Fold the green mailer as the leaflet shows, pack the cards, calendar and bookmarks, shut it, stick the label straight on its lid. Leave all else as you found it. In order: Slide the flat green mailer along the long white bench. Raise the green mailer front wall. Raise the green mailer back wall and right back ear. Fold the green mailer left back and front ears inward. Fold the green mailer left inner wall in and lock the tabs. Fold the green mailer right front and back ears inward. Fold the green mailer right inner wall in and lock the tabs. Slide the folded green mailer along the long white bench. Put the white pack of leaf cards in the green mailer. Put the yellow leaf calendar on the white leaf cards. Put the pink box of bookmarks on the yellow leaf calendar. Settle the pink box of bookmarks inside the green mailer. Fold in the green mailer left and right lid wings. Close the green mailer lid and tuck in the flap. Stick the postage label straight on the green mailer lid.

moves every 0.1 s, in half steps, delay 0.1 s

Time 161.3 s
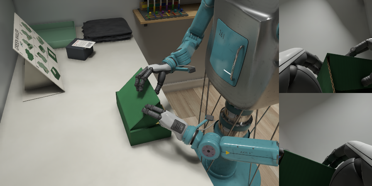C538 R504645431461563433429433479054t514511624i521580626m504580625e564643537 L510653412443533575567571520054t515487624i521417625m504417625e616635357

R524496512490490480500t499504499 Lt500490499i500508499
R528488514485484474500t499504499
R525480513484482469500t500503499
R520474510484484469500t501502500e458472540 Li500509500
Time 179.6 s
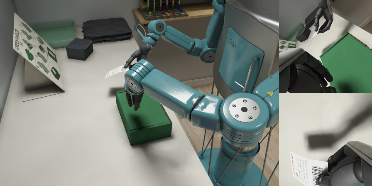C538 R484649478428515432518598503000t516542623i522554626m504551625e579646512 L493647416500600500535500406010t515466624i521441625m504440626e553597346

R552500420501486494500t500505498
R552500420499486496500t500506498e521504478
R552500420499486496500t500508498
R553500421499486496500
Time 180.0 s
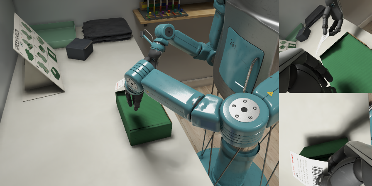C538 R496649461436517425521598505000t516542624i521554626m504551625e584648507 L493647416500600500535500406010t515466624i521441625m504440626e553597346

R551500422499486496500
R543500434500488497500t500506498
R532500450500490497500t500507498
R516500472t500506498
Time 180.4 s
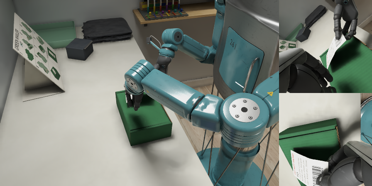C538 R506649445443519420522597507000t516542624i522554626m504552625e589648501 L493647416500600500535500406010t515466624i521441625m504440626e553597346

R505500491t500505498
hold
Rm500497498
R498500501500498500500
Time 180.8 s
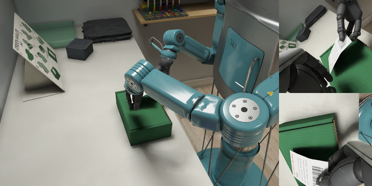C538 R508649443444519419523597507000t516542624i521554626m504551625e589648499 L493647416500600500535500406010t515466624i521441625m504440626e553597346

R498502501510490503500
R498502501522480506500e458500525
R498500501528478506500e445496540
R500500500525478506500e441494545
